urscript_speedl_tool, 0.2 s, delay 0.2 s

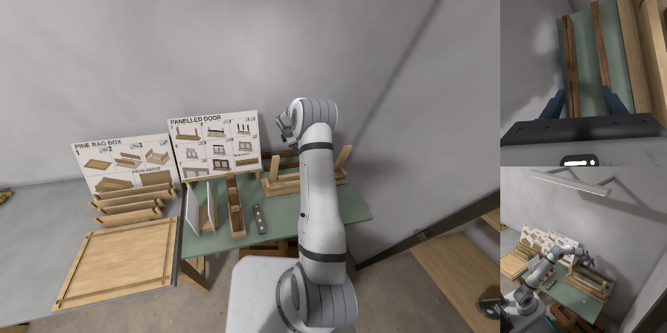R 251 625 747, 40 89 24, 14 20 -97, 66. Base. Camera 766, 0 73 68, 100 0 0

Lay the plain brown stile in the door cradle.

speedl(in_tool([-0.002, -0.004, 0.006, 0.01, 0.02, 0.02]), a=5)
rq_move(103)
set_base([0.000, 0.000, 0.00])
